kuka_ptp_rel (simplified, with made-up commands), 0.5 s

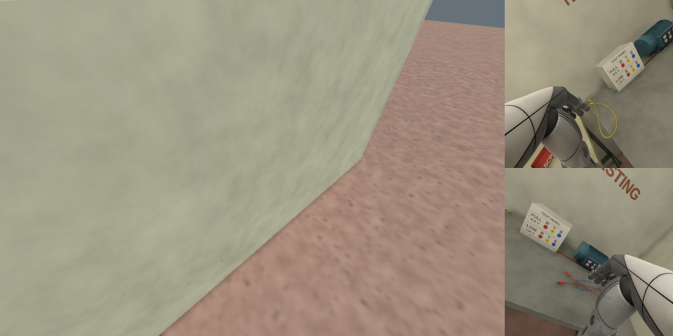R joints 11 8 -5 136 0 -94 11, 551 -270 216, 26 0 -97, 97 0 26, 104, tips 9 -10 133, 25 112 135, 7 113 135, -11 113 131. L joints 13 48 -30 138 9 -82 55, 551 269 214, 26 0 -97, -97 0 -26, 104, tips 9 10 133, 25 -112 135, 6 -113 135, -11 -113 131. Torso joints 693. Base. Camera -1381 -2176 1544, 36 64 -68, 87 -50 -1

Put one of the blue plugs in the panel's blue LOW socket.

R: PTP_REL {A1 0.09, A2 0.07, A3 0.21, A4 -0.46, A5 0.26, A6 0.26, A7 -0.03}
L: PTP_REL {A1 0.35, A2 -0.19, A3 -0.22, A4 -0.39, A5 0.04, A6 -0.08, A7 -0.06}
SET_base({forward 30.1, left -48.6, turn_left 1.04})
